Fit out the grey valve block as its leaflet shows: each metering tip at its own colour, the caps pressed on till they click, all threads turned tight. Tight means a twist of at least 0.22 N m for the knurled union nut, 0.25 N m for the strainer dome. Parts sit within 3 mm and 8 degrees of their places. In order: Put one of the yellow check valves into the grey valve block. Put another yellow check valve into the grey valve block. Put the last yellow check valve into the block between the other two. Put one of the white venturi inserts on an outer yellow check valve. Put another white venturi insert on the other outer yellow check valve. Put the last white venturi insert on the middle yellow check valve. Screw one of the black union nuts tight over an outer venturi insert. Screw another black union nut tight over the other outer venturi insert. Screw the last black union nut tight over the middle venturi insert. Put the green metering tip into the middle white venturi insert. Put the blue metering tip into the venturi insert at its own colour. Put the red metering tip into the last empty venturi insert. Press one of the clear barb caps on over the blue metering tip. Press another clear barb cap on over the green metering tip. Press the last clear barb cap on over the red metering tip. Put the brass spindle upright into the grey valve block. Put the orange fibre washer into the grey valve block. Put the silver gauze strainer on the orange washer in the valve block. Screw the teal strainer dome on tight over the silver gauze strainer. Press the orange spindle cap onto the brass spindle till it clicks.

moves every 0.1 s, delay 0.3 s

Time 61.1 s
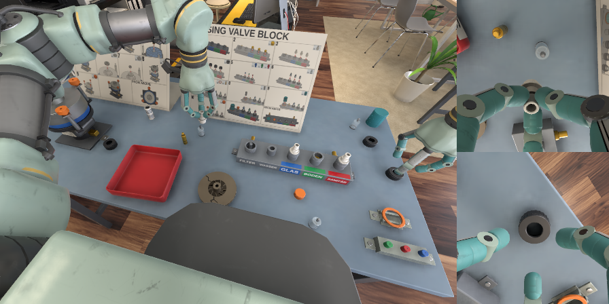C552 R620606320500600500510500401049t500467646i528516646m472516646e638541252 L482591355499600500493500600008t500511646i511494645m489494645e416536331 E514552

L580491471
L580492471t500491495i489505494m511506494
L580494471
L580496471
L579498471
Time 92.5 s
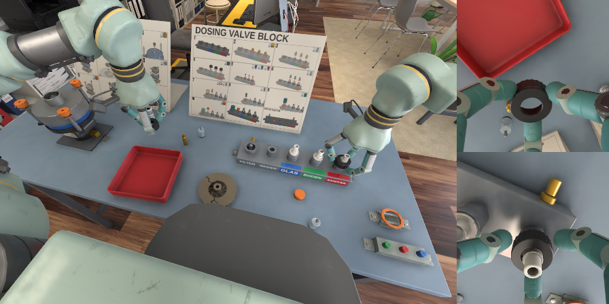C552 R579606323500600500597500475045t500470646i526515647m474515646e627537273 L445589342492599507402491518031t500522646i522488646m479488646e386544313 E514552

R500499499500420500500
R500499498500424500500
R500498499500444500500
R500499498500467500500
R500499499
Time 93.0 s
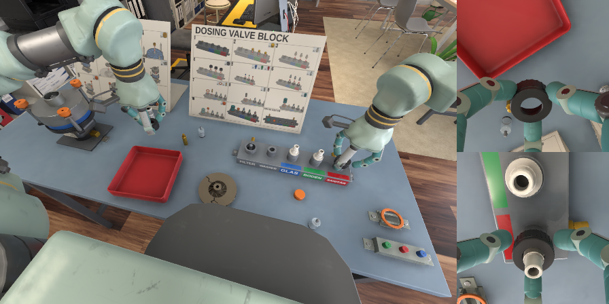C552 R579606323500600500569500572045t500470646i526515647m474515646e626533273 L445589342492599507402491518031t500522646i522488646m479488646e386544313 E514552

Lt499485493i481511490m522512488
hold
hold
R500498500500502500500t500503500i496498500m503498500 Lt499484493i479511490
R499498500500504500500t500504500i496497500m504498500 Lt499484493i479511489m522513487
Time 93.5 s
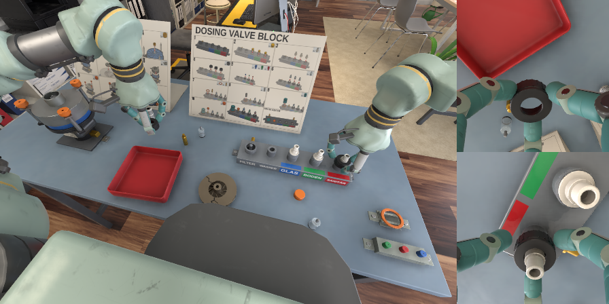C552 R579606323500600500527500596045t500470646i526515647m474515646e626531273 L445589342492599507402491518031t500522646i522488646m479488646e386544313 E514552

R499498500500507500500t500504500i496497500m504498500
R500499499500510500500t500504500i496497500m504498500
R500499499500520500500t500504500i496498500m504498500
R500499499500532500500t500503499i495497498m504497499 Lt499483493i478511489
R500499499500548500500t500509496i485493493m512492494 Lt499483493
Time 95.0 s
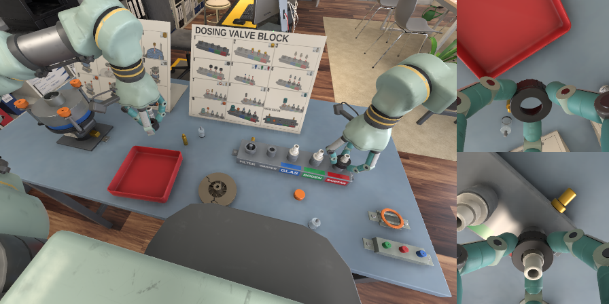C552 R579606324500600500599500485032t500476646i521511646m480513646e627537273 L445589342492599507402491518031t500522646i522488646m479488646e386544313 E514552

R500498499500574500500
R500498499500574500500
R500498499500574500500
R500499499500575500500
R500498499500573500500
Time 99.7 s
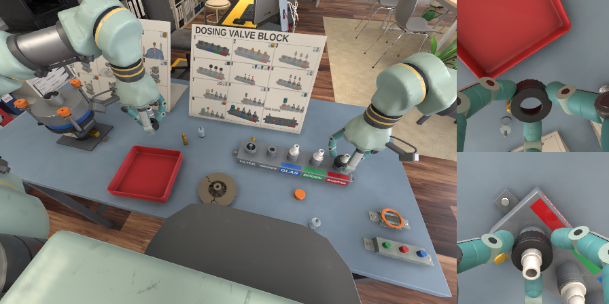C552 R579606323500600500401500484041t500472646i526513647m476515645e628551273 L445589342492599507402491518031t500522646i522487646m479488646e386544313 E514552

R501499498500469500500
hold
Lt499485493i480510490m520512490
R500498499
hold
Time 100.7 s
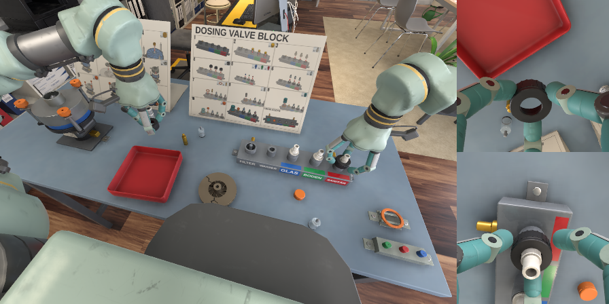C552 R579606323500600500440500420041t500472647i525514647m475514646e628546273 L445589342492599507402491518031t500522646i522487646m479488646e386544313 E514552

R500499499500520500500t500510496i489494495m510493495
R500499499500531500500t500518492i480489489m520487489 Lt499484493i479511489m522513488
R500499499500537500500t500522490i474486485m525483485 Lt499483492i478512488m524514487
R500498499500539500500i474488485 Lt499483492m524514486
R501498498500539500500i472490485m521480486 Lt499483492
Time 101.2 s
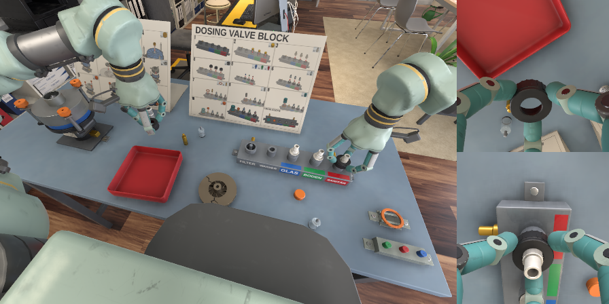C552 R579606324500600500429500429033t500476646i521511646m479514646e628547273 L445589342492599507402491518031t500522646i522487646m479488646e386544313 E514552

R501498498500538500500i471492485m519479486 Lt499483492
R501498498500532500500t500519491i471494486m517477487
R500499498500491500500i470496486m516476487
Ri469498486m515475487
hold
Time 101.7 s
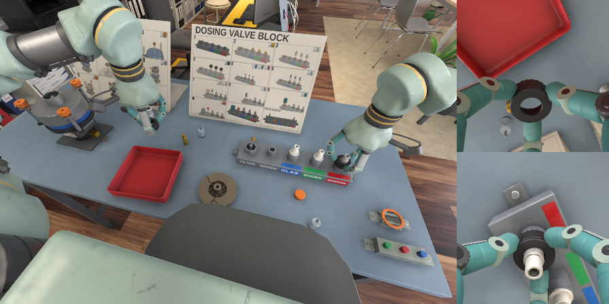C552 R579606324500600500404500472031t500477646i524506646m484517645e628550273 L445589342492599507402491518031t500522646i522488646m479488646e386544313 E514552

hold
hold
Rt500511495i484495493m513489493 L509498498
Rt500501500i499499500m502499500 L519496497
Rt500499500i501500500m499501500 L535494495500499500500
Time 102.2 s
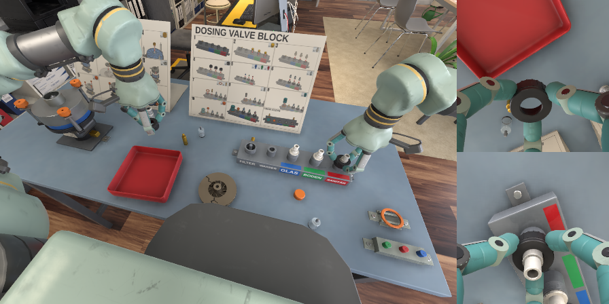C552 R579606324500600500409500460031t500477646i521509646m480514646e628550273 L445589342492599507402491518031t500522646i522488646m479488646e386544313 E514552

Rt500498500i502502500m498500500 L548492494
R500492499t500497500i502503500m497501500 L562490492500498500500
R502483500500499500500t500493500i505505500m494502500 L573489491
R509475506500491500500i504505500m494501500 L580488490500498500500
R519472514500482500500i503504500 L583489489500498500500
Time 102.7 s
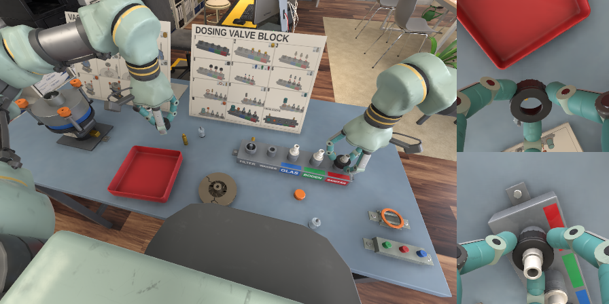C552 R579606324500600500408500460036t500474646i524510646m478516646e628549273 L456588341492599507402491517031t500522646i522488646m479488646e392543319 E514552

R533476525500471500500t500498500i501503500 L583489489
R545483534500464501500 L583490488500498499500
R553492540500460501500 L583491489500498499500
R556499543501458500500 L584492489500498499500
R556506543501457500500 L584492489500498499500
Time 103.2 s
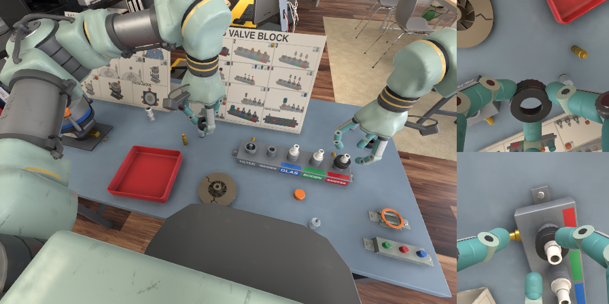C552 R585598329500600500418500443049t500467647i528516646m472517646e628544273 L486584338491599507402490514031t500522646i522488646m479488646e420540333 E514552

R554512541501458500500 L583494489
R547517535501462500500 L582496489501498499500
R538520528501468499500 L579498489501498500500
R525521519501475499500 L571502490
R515518511501482499500 L559505491501498499500
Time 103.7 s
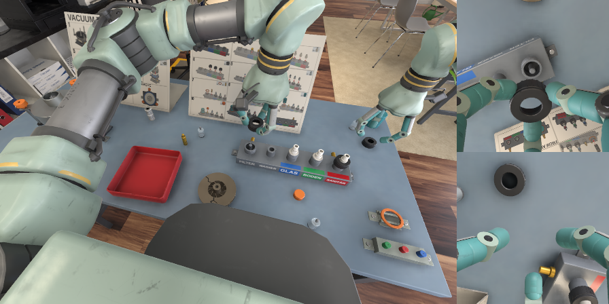C552 R606600345499600499460499408050t500467647i528516646m472517646e624540276 L519581335491599506401490512031t500522646i522488646m479488646e452537337 E514552

R506512504 L542509494
L527510496
L513508498
L505504498
hold
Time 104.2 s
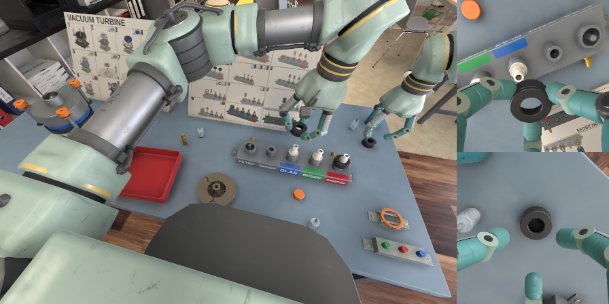C552 R615607352499600499488499401050t500467647i528516646m472517646e620543282 L544583332491599507401490509031t500522646i522488646m479488646e478536331 E514552

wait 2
L499499499
Lt499483492i477511488m524515486
hold
L498499499
R498499500 L496499500
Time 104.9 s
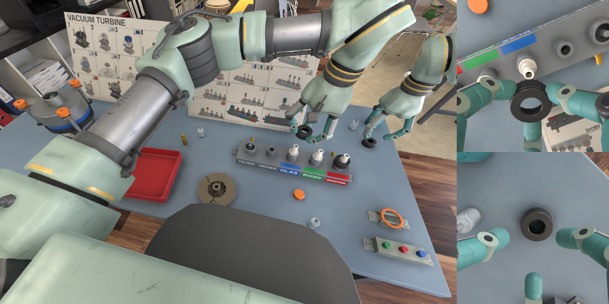C552 R615607352500600500489500401050t500467647i528516646m472517646e620543281 L546585331491599507401491509031t500522646i522488646m479488646e482538330 E514552

hold
hold
L498499499
hold
R498498498
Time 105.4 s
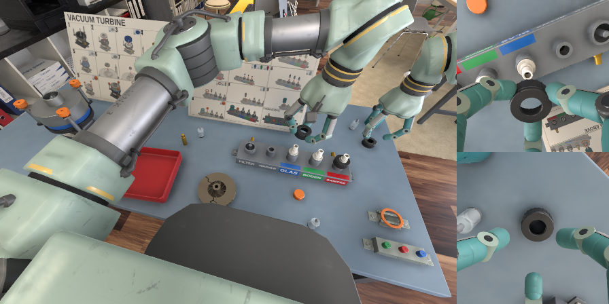C552 R615607352500600500488500401050t500467647i528516646m472517646e620544282 L546585332492599507401491509031t500522646i522487646m479488646e481538330 E514552

hold
R500501498500497500500 L499502499
R505511498500488500500 L498510499
R509521498500482500500 L498521499
R508527498500483500500 L498534499
R504526498 L498540499e500535503
R500520498 L498539499
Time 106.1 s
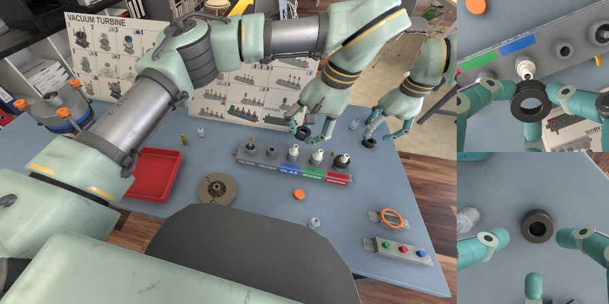C552 R616609352500600500494500400050t500467647i528516646m472517646e620544282 L546587332492599507401491509031t500522646i522487646m479488646e481539331 E514552

R499512498 L498533499500500500500
L498524499
L499517499
L499511499
R498499499 L499507499
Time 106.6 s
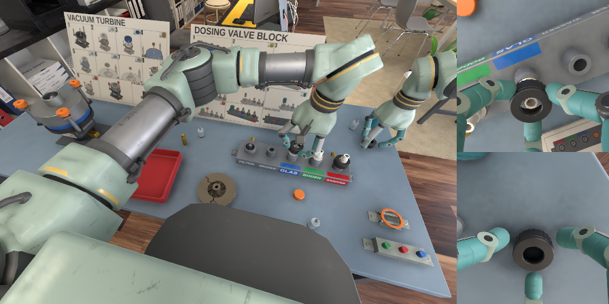C552 R617618352499600499507499400050t500467647i528516646m472517646e620549282 L546601332491599507401491509031t500522646i522487646m479488646e481550332 E514552

hold
Lt499483493i477512488m524513487
L498500499t499482492m525513486
hold
Lt499483492m524513487
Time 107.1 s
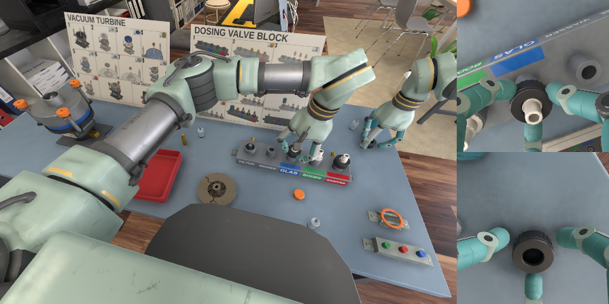C552 R617619352499600500507500400050t500467647i528516646m472517646e620550282 L546605332491599507401491509031t500522646i521488646m479488646e481554332 E514552

hold
R499498499 L499499499
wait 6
Lt499483492i478512488
Rt500502500i498499500m501499500 Lt499485494i481510491m521511490
Rt500511500i491495500m508495500 L498499499499498499500t500494498i492504497m509505497
R499499499t500504499i495497499m504497499 L498500499498496497500t500501500i500499500m499500500
Rt500501500i499500500m500499500 L498500499497486496500t500502500i501499500m499499500
Rt500504500i496498500m503498500 L498500499497475495500t500503500i502498500m498499500
R498499499t500504501i497498501m502498501 L498499499497466494500t500503500i503498500m497499500
Rt500504500m503498500 L498499499497463494500t500503500i503498500m497499500
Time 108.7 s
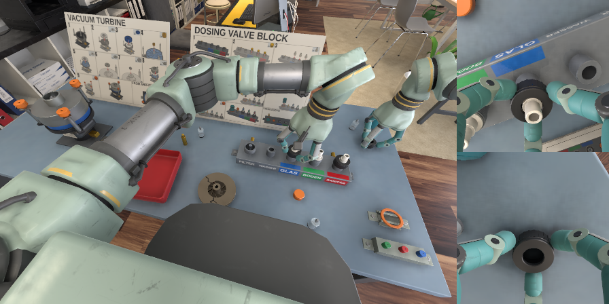C552 R617619352499600500507500400037t500474646i523513646m477514646e620550282 L546605332492600506401492508033t500523646i522487646m478487647e480554332 E514552

Rt500504498i495497498m504498498 L499498500498471495500t500503500i501500500
Rt500512494i485491492m514492493 Lt500503500
R499493498t500519491i477487486m522487488 Li500500501
R499485498t500520490i475486485m525486486
R497473497501502500500i475486485m525486486 Lt500501500
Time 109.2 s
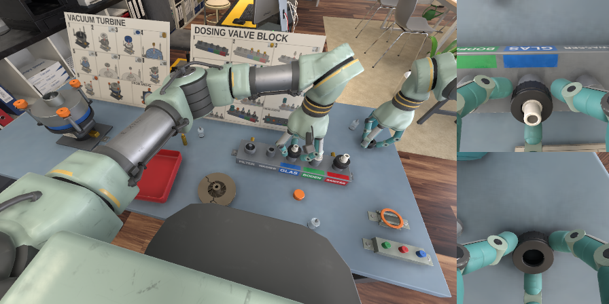C552 R617619352500600500507500400034t500476647i522513647m477513646e620550282 L546605331498600500405498470042t500528646i526485646m474486647e478560332 E514552

R493464495501503500500 Lm500499500
R489454493500505500500
R486447491500506500500t500519491
R485446490500507500500
R485449490500506499500
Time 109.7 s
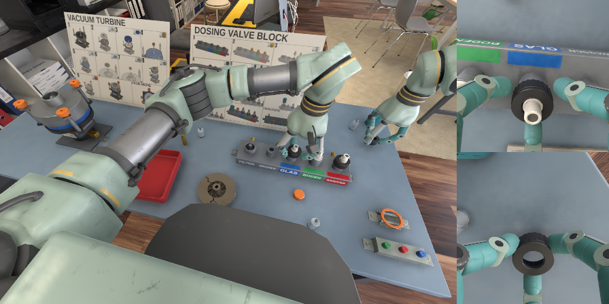C552 R617613351499600500505500400031t500478645i520512646m478512645e621546281 L546605332499600500407499464044t500530646i526485647m474485647e477561332 E514552

R487459491499505500500
R490468493499504500500
R494480495
hold
hold
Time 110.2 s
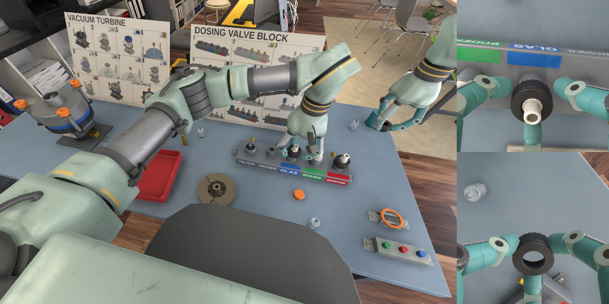C552 R612594348500600500497500400031t500478645i520512646m478512645e622535278 L546605332499600500407499464044t500530646i526485647m474485647e477561333 E514552

R498497498
hold
Rm526487485
Lt500498500i497502500m503502500
L498499499500501500500t500495500i495503500m505503500
L499499498500503500500i495503499
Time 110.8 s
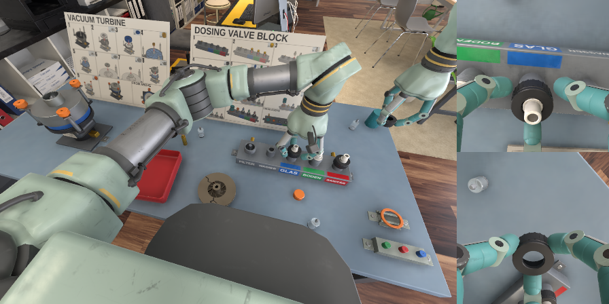C552 R611589347499600500495500400031t500478645i520512646m478512645e621533277 L546605332499600500407499464044t500530646i526485647m474485647e477561332 E514552

L499499498500506500500t500495500i496502499m505503499
L499498498500508499500t500499500m503502499
L499498499500518499500t500494497i489506495m511506495
L498498499500529500500t500486494i480512490m521511490
L498498499500546500500t500480490i474516484m529515483
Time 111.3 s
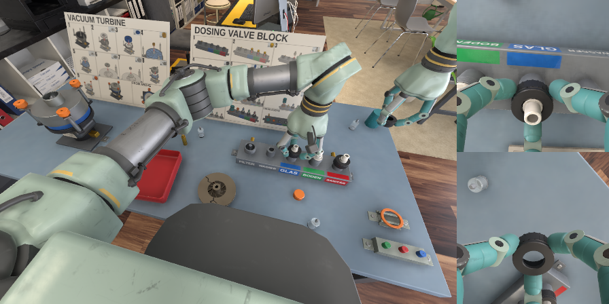C552 R611589347499600500495500400031t500478645i520512646m479513645e621533277 L546605331499600500406499466035t500525647i522487647m477487647e477561332 E514552

L498498499500560500500t500485494i480513489m523511488
L498498499500569500500t500488495i482511491m521509490
R498498499 L499498499500574500500
L499498498500576500500t500487494i481512490m522510489e500483501
L499498498500577500500
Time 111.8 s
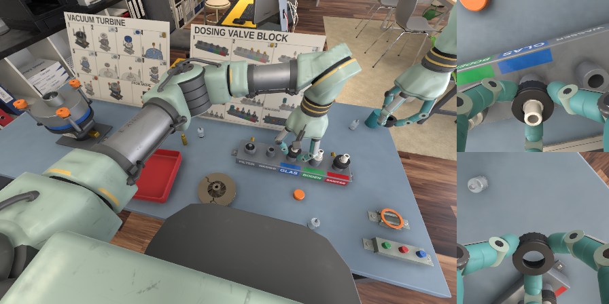C552 R611589347499600500495499400031t500478645i520512646m479513645e621533277 L546606331499600500400499508031t500523645i520488646m478489646e476557333 E514552

L498498498500578500500t500484493i478513488m524511487
L498498498500578500500t500482492i476513486m527512485
L498498499500578500500t500481491i475514485m528513484
L498498499500577500500
L498498498500577500500e501488499
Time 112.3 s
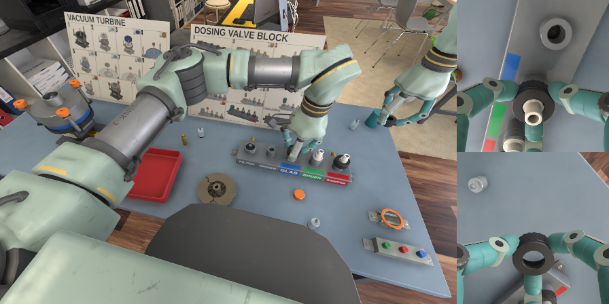C552 R611589347499600500495499400031t500478645i520512646m479513645e621532277 L546606331499600500454499589031t500524646i520489646m478489646e476550333 E514552

L498498498500577500500
L498498498500577500500
L498498498500578500500
L498498498500578500500
L498498498500578500500
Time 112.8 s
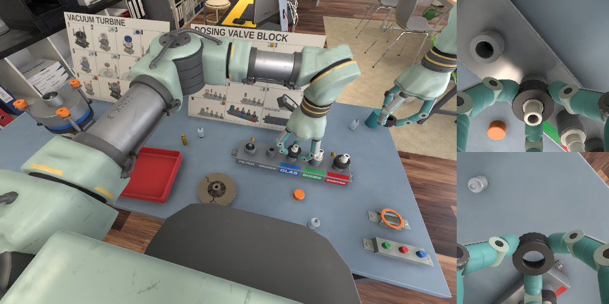C552 R611589347499600500495500400031t500478645i520512646m479513645e621532277 L546606331500600501553499585031t500524646i521490646m479489646e475544333 E514552

L498498498500577500500
L498498498500577500500
L498498498500577500500i473513485m526512485
L498498498500578500500e503494498
L499498499500578500500
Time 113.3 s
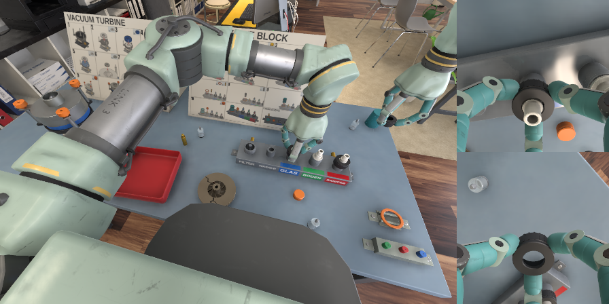C552 R611589347499600500495500400031t500478645i520512646m479513645e621532277 L546606331500600501600500498031t500524646i521490646m479489646e475538332 E514552

L498498498500578500500
L498498499500578500500
L498498498500578500500
L498498499500577501500
L499498499500576500500
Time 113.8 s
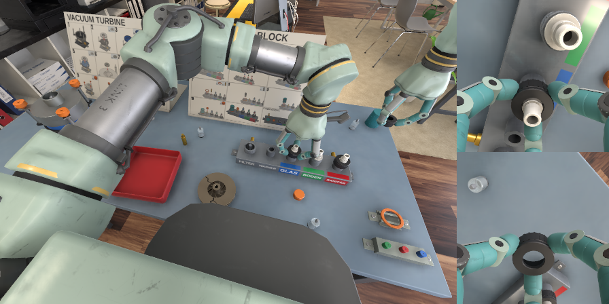C552 R611589347499600500495500400031t500478645i520512646m479513645e621532277 L546606331501600500549500413031t500523645i521489646m479489646e476534332 E514552

L499497499500559500500
L498497499500537500500
Rt500518492i474487485 Lt500483492i474512485m525513486
Lt500488495i480509490m519509491
Lt500486494i477511488m522510489
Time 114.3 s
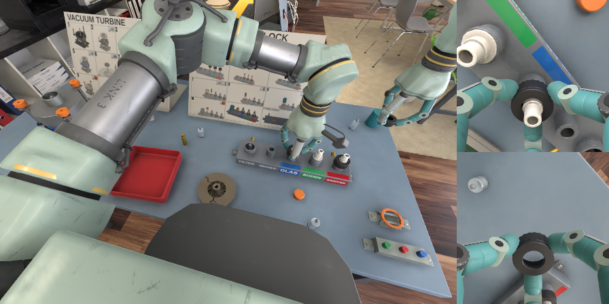C552 R611589347499600500495500400031t500478645i520512646m479513645e621532277 L546606331500600499453500412031t500523645i521489646m479488646e477531331 E514552

Lt500488495i480510490m520509490
Lt500490496i483508492m517508492
L498498499500498500500t500496498i492504497m507503497
L499498499500495500500t500501500i501500500m499500500
L499498499500486500500t500502500i501499500m499499500
L499498499500474500500t500503500i502499500m498499500
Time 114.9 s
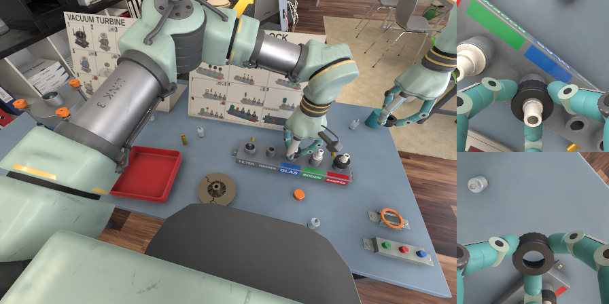C552 R611589347499600500495500400031t500478646i520512646m478512645e621532277 L546606331500600500441500420032t500523646i521488646m479488647e477530330 E514552

L499498499500456500500t500503500i502498500m497499500e500509502
L499499499500440500500i502498500
L499499499500429500500t500501500i502498500m497498500
L498499499500423500500t500501501
L499499499500420500500t500502501
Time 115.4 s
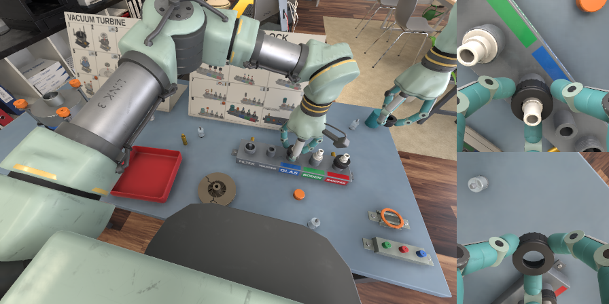C552 R611589347499600500495500400031t500478646i520512646m478512645e621532277 L546605331500600499468499405039t500528646i524486647m475486647e477531331 E514552

L498499499500419500500
Rm527488486 L499499499500419500500
L499499499501419500500e500512502
L499499498500419500500
L498499499500419500500
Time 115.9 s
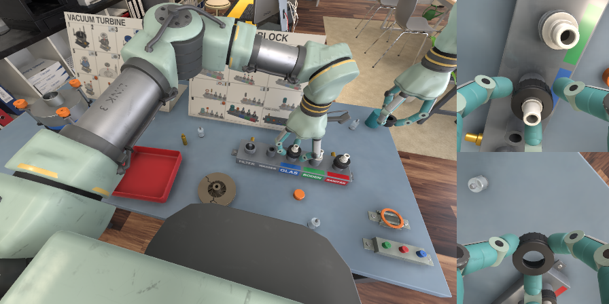C552 R611589347499600500495500400031t500478646i520512646m478512645e621532277 L546606332500600500565499424044t500530647i526485647m473485647e476534332 E514552

L499498499500419500500
L499499499500419500500e501516502
L499498499500419500500
L498499499501419500500
L498499499500419500500
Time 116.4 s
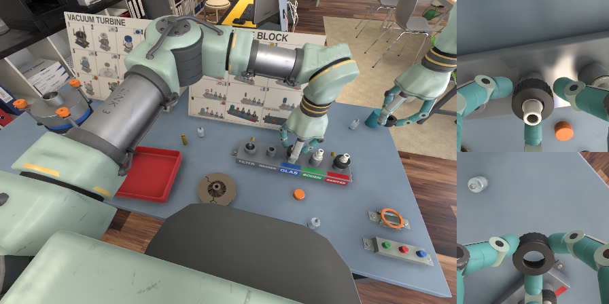C552 R611589347499600500495500400031t500478645i520512646m479513645e621532277 L546606331500600500598500522044t500530647i526485647m473485647e476538333 E514552

L499499499500419500500
L499499499500419500500e504518500
L499498500500419500500
L499499499500419500500
L499498499500419500500
